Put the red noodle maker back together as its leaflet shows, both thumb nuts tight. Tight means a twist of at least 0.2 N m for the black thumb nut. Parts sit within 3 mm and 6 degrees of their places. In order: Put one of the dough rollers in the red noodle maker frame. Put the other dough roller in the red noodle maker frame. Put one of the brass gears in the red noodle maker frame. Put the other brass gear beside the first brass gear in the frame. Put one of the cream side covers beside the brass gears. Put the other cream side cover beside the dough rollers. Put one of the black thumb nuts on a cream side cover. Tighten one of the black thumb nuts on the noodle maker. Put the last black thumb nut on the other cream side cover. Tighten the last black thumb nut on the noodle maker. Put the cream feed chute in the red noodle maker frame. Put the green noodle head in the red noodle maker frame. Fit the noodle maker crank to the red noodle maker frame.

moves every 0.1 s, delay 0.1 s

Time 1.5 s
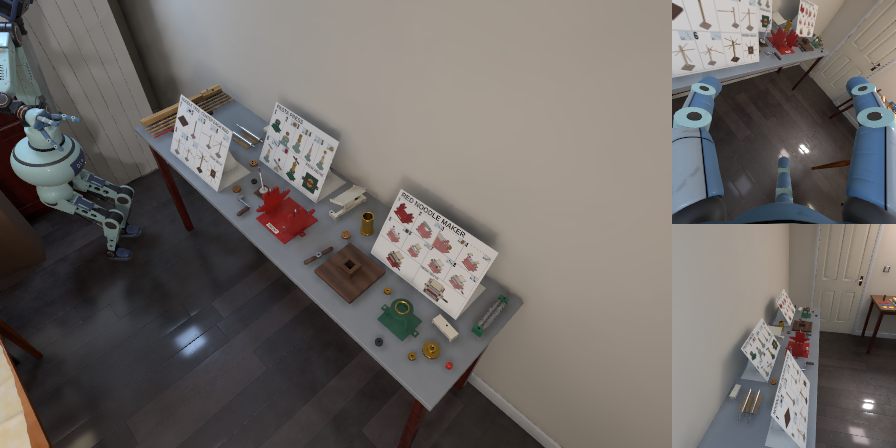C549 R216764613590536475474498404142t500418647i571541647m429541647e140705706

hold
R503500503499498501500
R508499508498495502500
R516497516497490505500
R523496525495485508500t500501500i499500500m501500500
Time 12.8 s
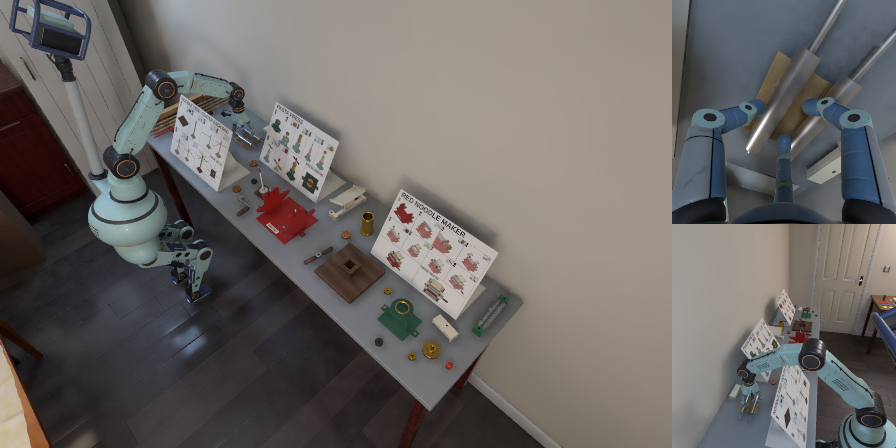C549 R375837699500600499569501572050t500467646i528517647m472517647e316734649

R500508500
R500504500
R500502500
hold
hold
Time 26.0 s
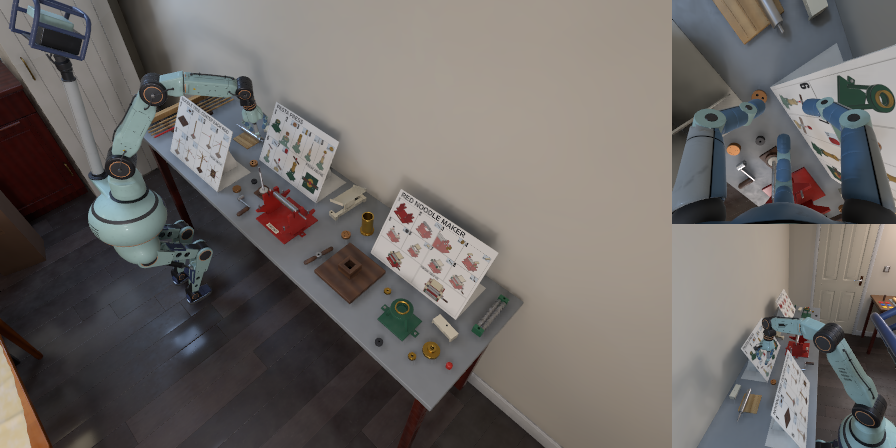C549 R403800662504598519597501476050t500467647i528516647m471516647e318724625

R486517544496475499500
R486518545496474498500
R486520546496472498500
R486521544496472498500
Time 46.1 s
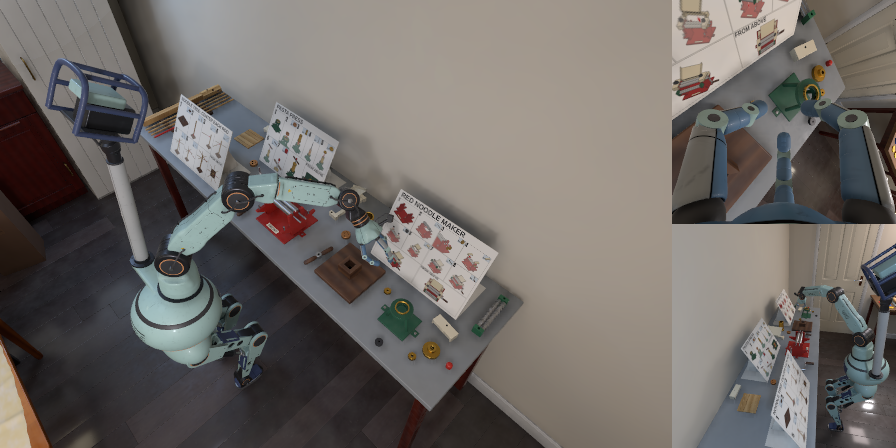C549 R539797475552575460461479410044t500470647i526515647m474515647e421733492

hold
hold
hold
R500501500
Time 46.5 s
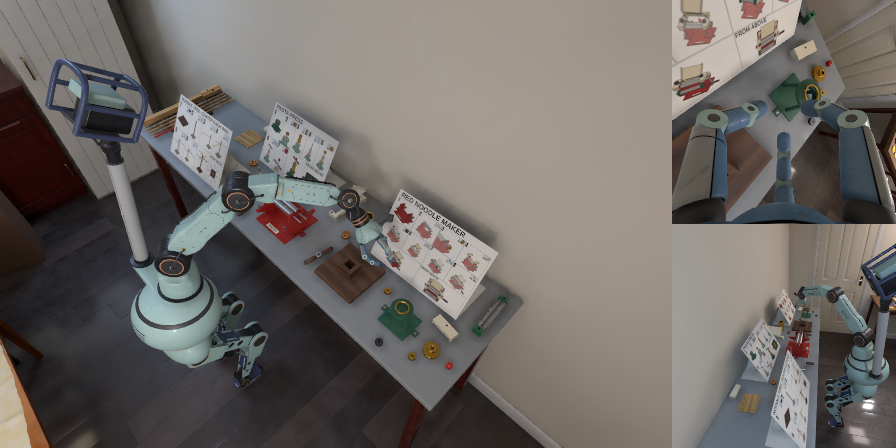C549 R539797475552575460461479410044t500470647i526515647m474515647e421733492

R500507501500500501500
R501515501500500502500
R503527501500500504500
R503538502499500506500
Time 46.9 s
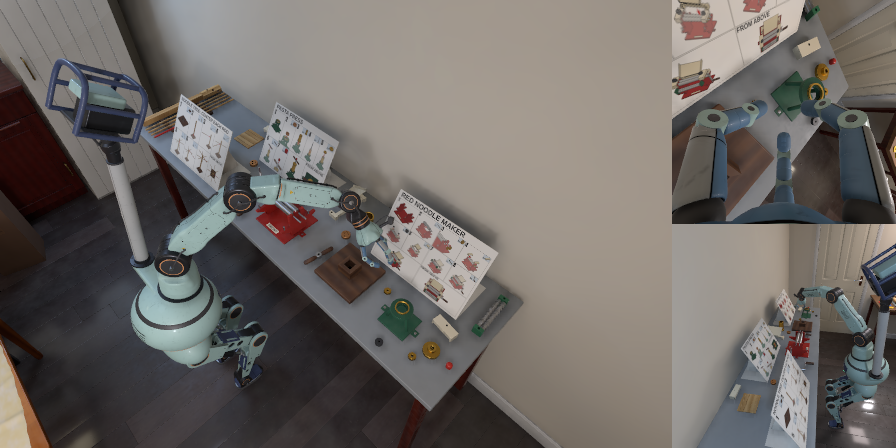C549 R539802476550576460462478410044t500470647i526515647m474515647e422734492

R503545503499500507500
R502548503499500507500
R502540502500499505500
R501532501500499504500
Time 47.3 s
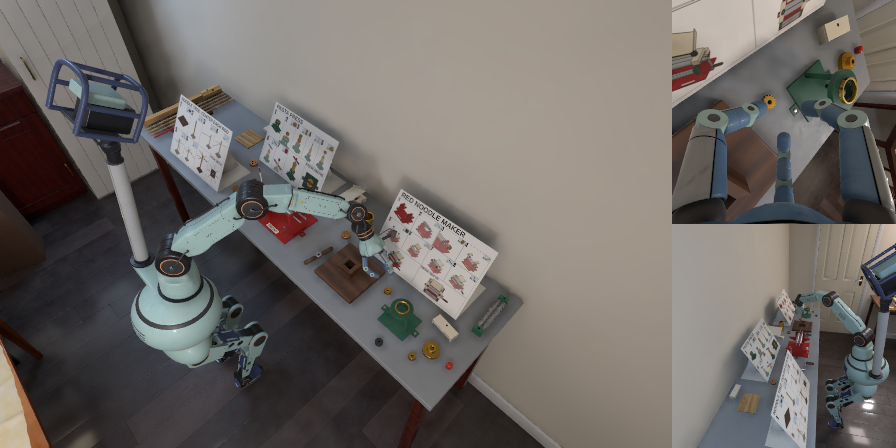C549 R540821477542580458465473411044t500470647i526515647m474515647e429744493

R500520501500500503500
R500510501
R500504500
hold
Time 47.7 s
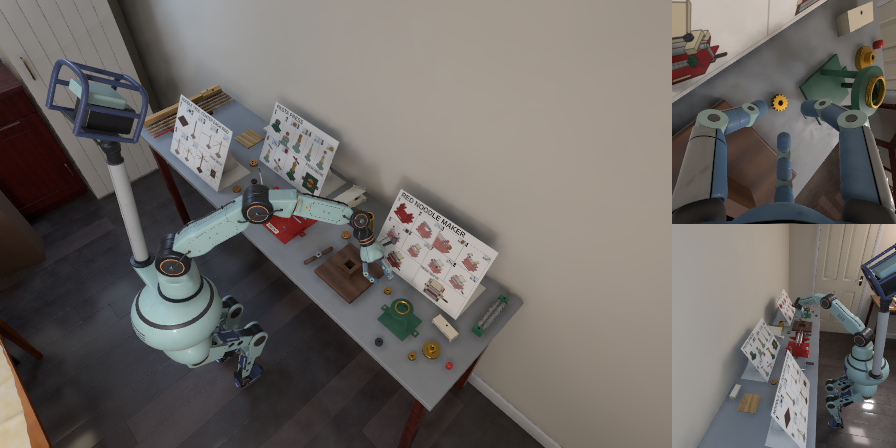C549 R540829477540582459466471410044t500470647i526515647m474515647e433749493

hold
hold
R501503498
R503506496
R505511494
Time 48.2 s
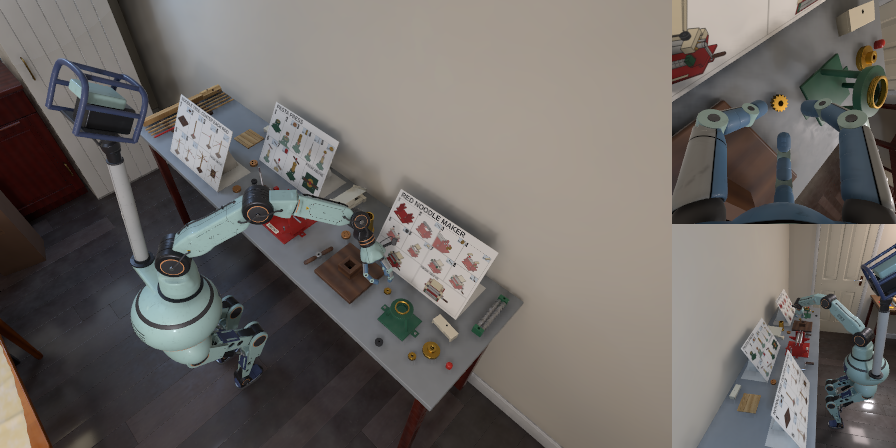C549 R540830476540582459466471410044t500470647i526515647m474515647e434750493

R507515492
R508517491
R508518491
R507515492
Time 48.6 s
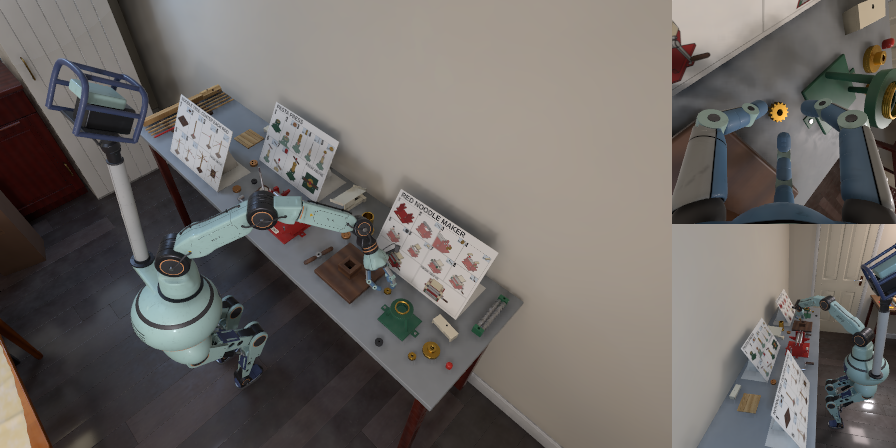C549 R543837473540582459466471411044t500470647i526515647m474515647e436755492

R505512494
R504507496
R502504498t500499500
R501504498
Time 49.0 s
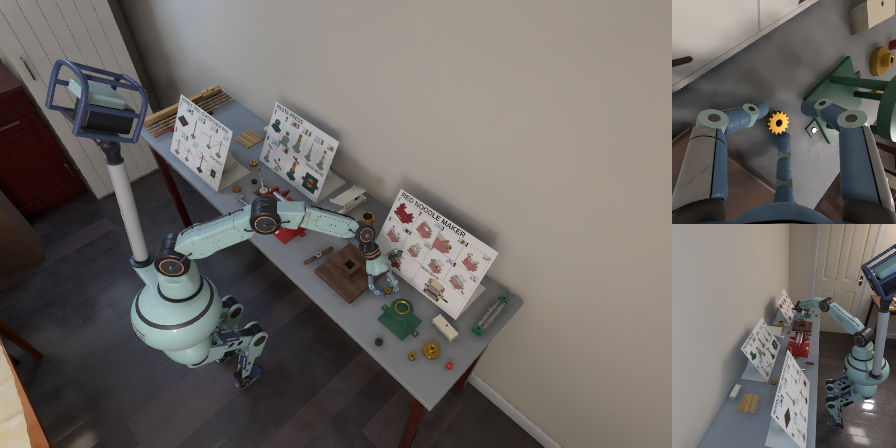C549 R545840471540582459466472410044t500471646i526515647m474515647e439759490

Rm499500500
Rt500497501
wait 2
R500503497t500496501m498500500
R500502495t500503501i495497500m504497500
R500503495t500510501i490494500m510494500
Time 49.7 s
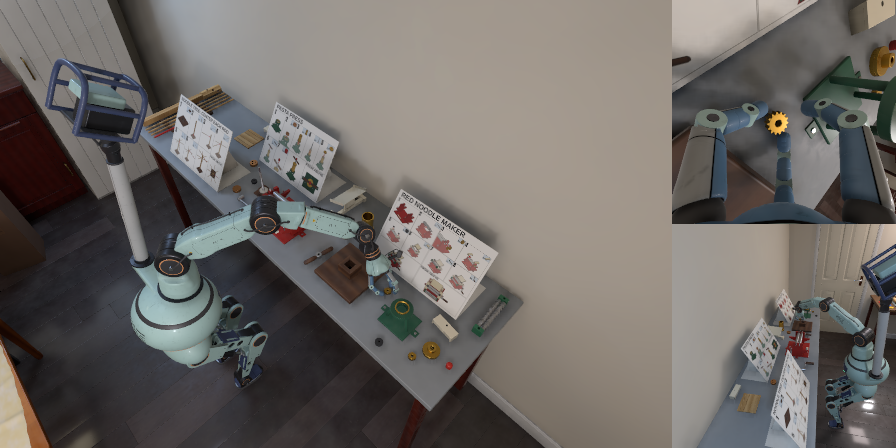C549 R545840470540582459466472410044t500470646i526515647m474515646e439759490

R500503497i489494500
Rt500501500i498498499m502499500
Rt500503498i495497497m505497497
Rt500504498i495497497m506495497
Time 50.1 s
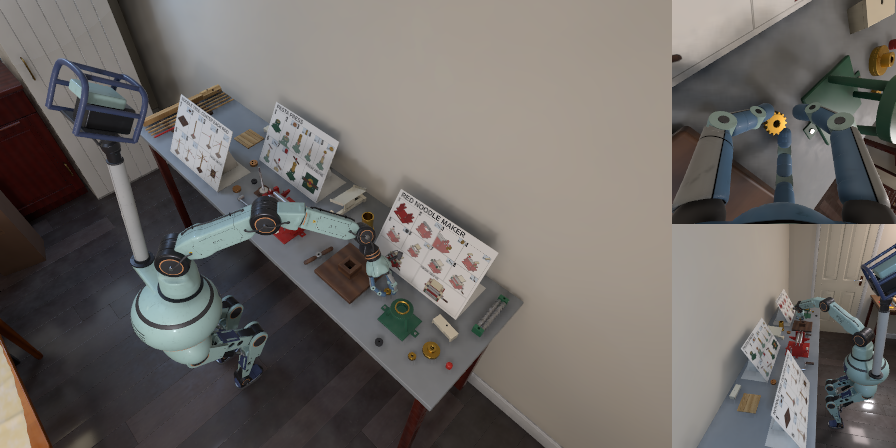C549 R545841469540582459466472410028t500478647i518510646m480512647e439759490

R499500500t500505498m507495497
R499497500m505495498
R499492501500500501500t500504499m503495498
R497484503502499502500t500502499i502501501m500496499
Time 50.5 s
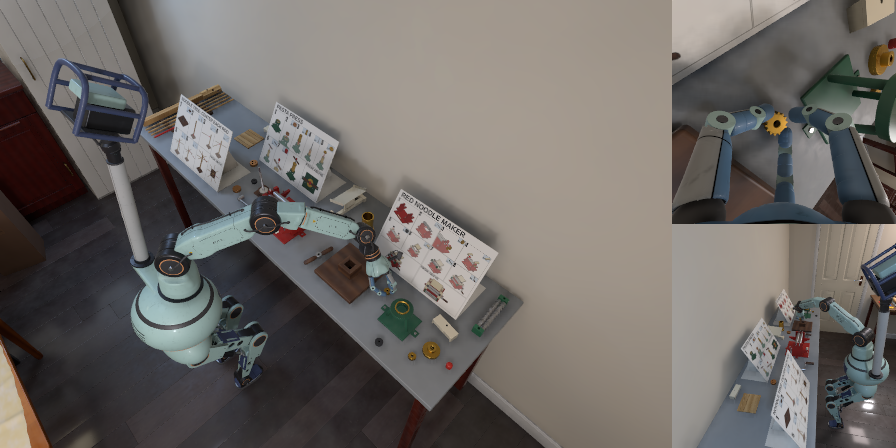C549 R545840469540582459466472410022t500479646i513507644m483512646e438759490

R492478506504498504500i502501501
R484473511508497507500t500503499
R478472518511495510500m502496499
R472473524513492512500
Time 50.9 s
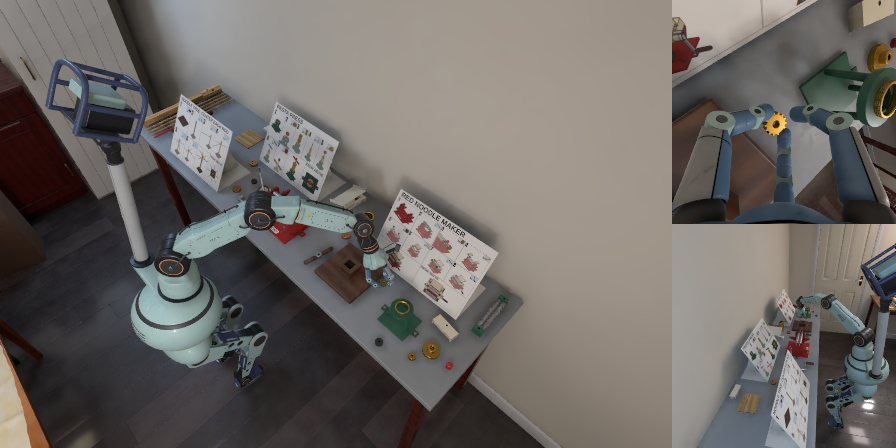C549 R540830474535588468471477407024t500478646i514508645m481511646e435752489

R466476529516490514500i499500500m504496498
R464481531517489513500t500504499i498499500m505495498
R464485532518488512500i498499499
R462487533519487512500t500505498i497498498m506494497
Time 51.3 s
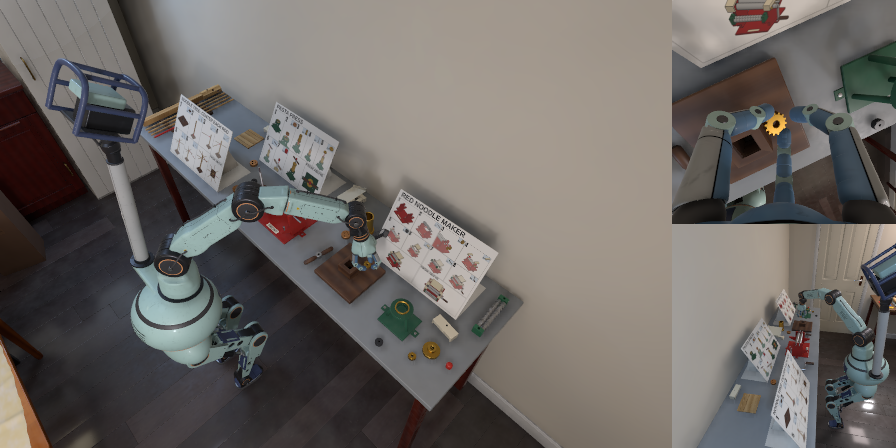C549 R525821487521598493489495401023t500478646i513508645m481511646e428741488

R461488535520486512500t500506498
R459491536523485511500i498499499
R457493537525485511500
R456495538527485510500
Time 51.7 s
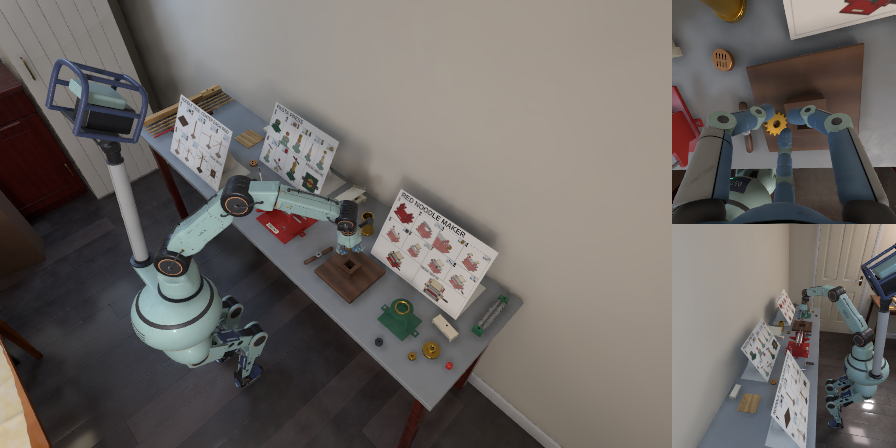C549 R504816506501595531511531405020t500479646i511506643m482512646e420732487

R456497539530485509500
R456500538533487509500
R458503536534490508500
R461508534534493507500m504492497
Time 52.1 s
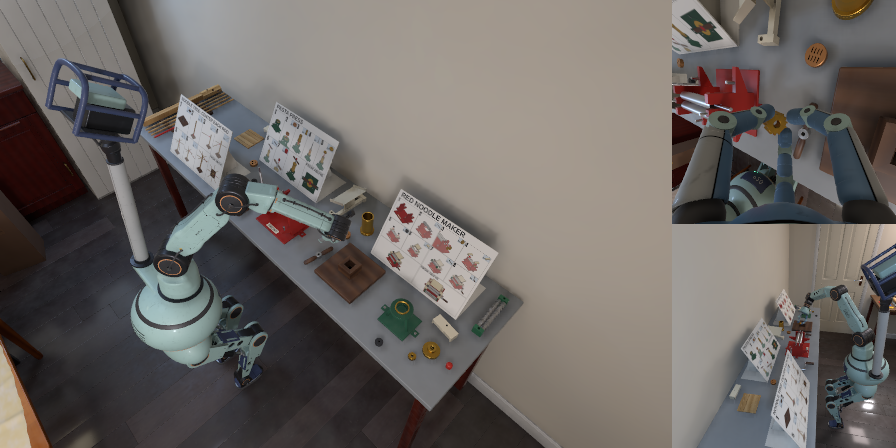C549 R487814521484575564521566428020t500479646i510506643m482512646e419730486

R467511529533497506500
R476512521528501505500
R484513514523503504500
R490511508515503503500
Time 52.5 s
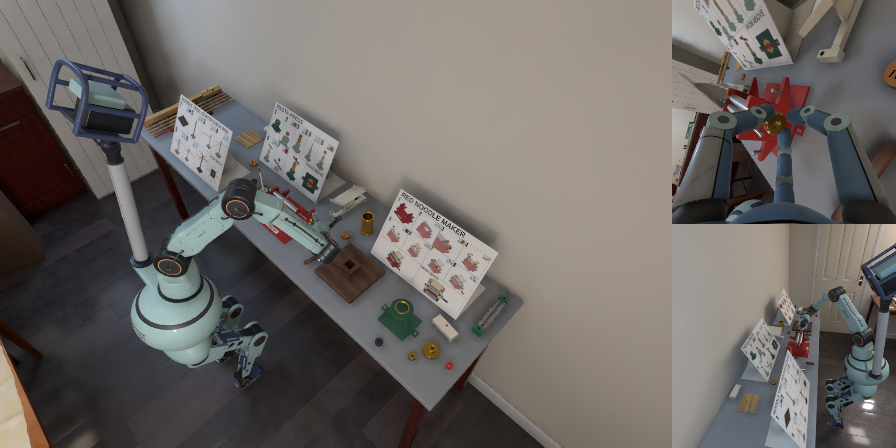C549 R474818533478539589517592464020t500479646i510506643m482511646e423734485

R495508504509502502500t500504499i502501501m503493498
R498504501t500503499i503502502m502495499
hold
R500500500i502501501
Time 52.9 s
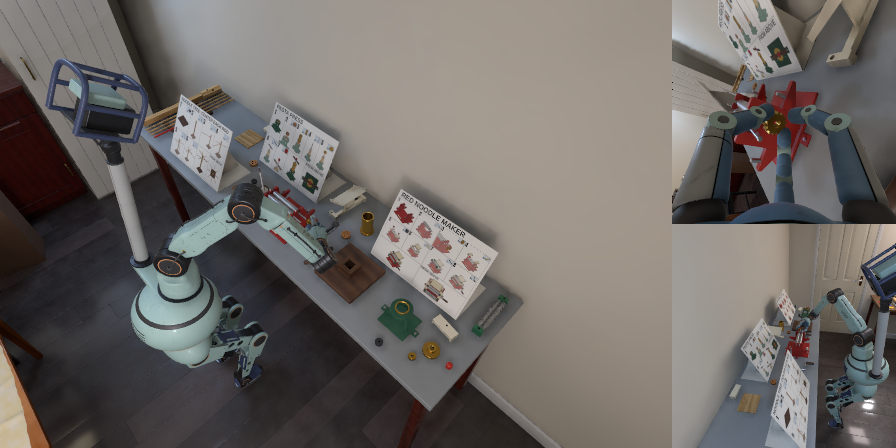C549 R472820535479528594514596474022t500479647i512507644m481511647e426738484

hold
hold
R499500500
R498500501
R497500501501499501500
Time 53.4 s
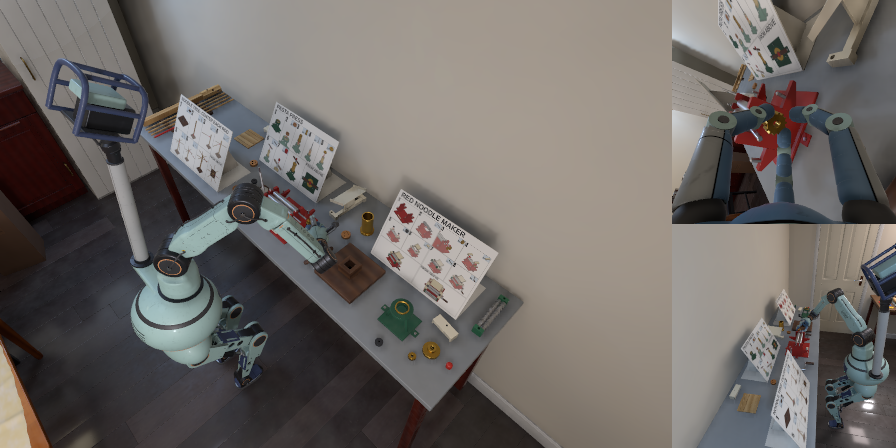C549 R472820535479528594514596474023t500479647i513508645m481511647e426738484

R496500501
R496501502
R496500503
R495500504
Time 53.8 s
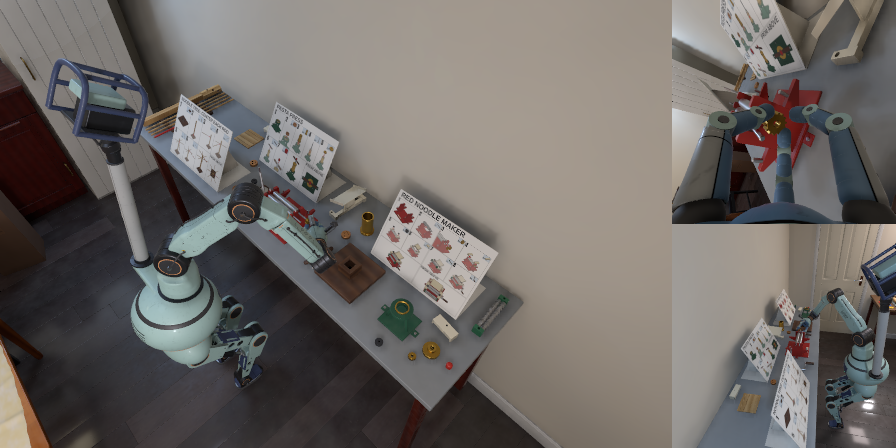C549 R470820536478527594513596475023t500479647i513508645m481511647e426738484

R495500504
R495500504
R496500504
R497500503
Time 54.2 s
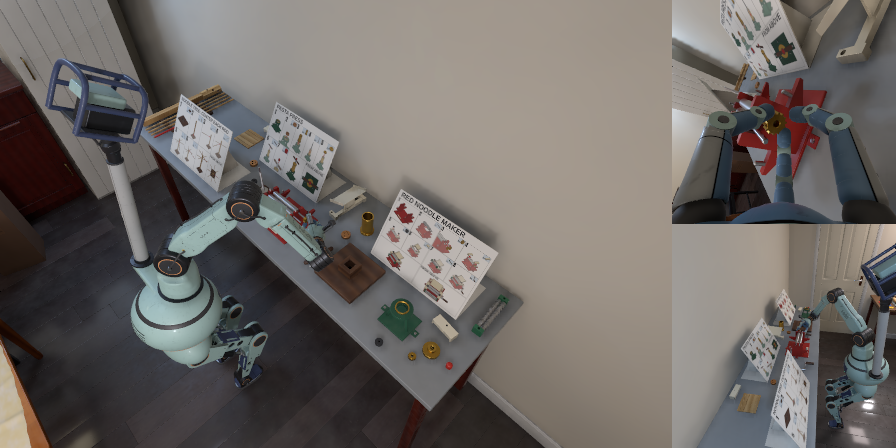C549 R468820538478527594513596475023t500479647i513508645m481511647e425737485

R498500502
hold
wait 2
R499500501
R498500502
